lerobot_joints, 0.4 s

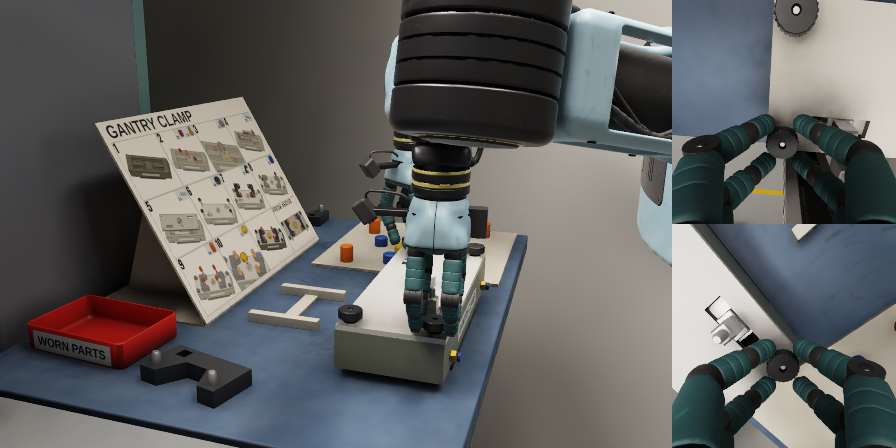R joints 94 46 -95 114 -89 86 -75, 425 -145 78, 0 0 -100, 79 -61 0, 13, tips 18 -14 131, 19 15 131, -19 15 131, -19 -15 131. L joints 108 52 -109 136 -86 79 -4, 329 145 78, 0 0 -100, 8 -100 0, 13, tips 19 15 131, 19 -15 131, -19 -15 131, -19 15 131. Torso joints 684. Base. Camera 200 834 370, 32 -91 -26, -94 -33 0
{"right_j1.pos": 93.7, "right_j2.pos": 46.4, "right_j3.pos": -95.3, "right_j4.pos": 113.9, "right_j5.pos": -88.8, "right_j6.pos": 86.3, "right_j7.pos": -75.1, "right_grip.pos": 11, "right_thumb_x.pos": 18.1, "right_thumb_y.pos": -14.0, "right_thumb_z.pos": 131.1, "right_index_x.pos": 18.6, "right_index_y.pos": 14.9, "right_index_z.pos": 131.0, "right_middle_x.pos": -18.6, "right_middle_y.pos": 15.3, "right_middle_z.pos": 131.1, "right_ring_x.pos": -18.6, "right_ring_y.pos": -15.1, "right_ring_z.pos": 131.2, "left_j1.pos": 108.0, "left_j2.pos": 51.9, "left_j3.pos": -109.2, "left_j4.pos": 135.6, "left_j5.pos": -85.9, "left_j6.pos": 79.0, "left_j7.pos": -3.8, "left_grip.pos": 12, "left_thumb_x.pos": 18.8, "left_thumb_y.pos": 14.9, "left_thumb_z.pos": 130.8, "left_index_x.pos": 18.6, "left_index_y.pos": -14.7, "left_index_z.pos": 130.9, "left_middle_x.pos": -18.6, "left_middle_y.pos": -14.7, "left_middle_z.pos": 130.9, "left_ring_x.pos": -18.6, "left_ring_y.pos": 15.0, "left_ring_z.pos": 130.9, "t1.pos": 684.1, "forward.pos": 0.0, "left.pos": 0.0, "turn_left.pos": 0.0}

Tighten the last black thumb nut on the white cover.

{"right_j1.pos": 94.3, "right_j2.pos": 46.5, "right_j3.pos": -95.4, "right_j4.pos": 114.0, "right_j5.pos": -88.3, "right_j6.pos": 86.1, "right_j7.pos": -137.9, "right_grip.pos": 4, "right_thumb_x.pos": 18.1, "right_thumb_y.pos": -9.0, "right_thumb_z.pos": 131.1, "right_index_x.pos": 18.6, "right_index_y.pos": 9.9, "right_index_z.pos": 131.0, "right_middle_x.pos": -18.6, "right_middle_y.pos": 10.3, "right_middle_z.pos": 131.1, "right_ring_x.pos": -18.6, "right_ring_y.pos": -10.1, "right_ring_z.pos": 131.2, "left_j1.pos": 110.6, "left_j2.pos": 51.4, "left_j3.pos": -110.9, "left_j4.pos": 135.6, "left_j5.pos": -84.6, "left_j6.pos": 78.1, "left_j7.pos": 47.6, "left_grip.pos": 6, "left_thumb_x.pos": 18.8, "left_thumb_y.pos": 10.9, "left_thumb_z.pos": 130.8, "left_index_x.pos": 18.6, "left_index_y.pos": -10.7, "left_index_z.pos": 130.9, "left_middle_x.pos": -18.6, "left_middle_y.pos": -9.7, "left_middle_z.pos": 130.9, "left_ring_x.pos": -18.6, "left_ring_y.pos": 11.0, "left_ring_z.pos": 130.9, "t1.pos": 680.9, "forward.pos": 0.0, "left.pos": 0.0, "turn_left.pos": 0.0}
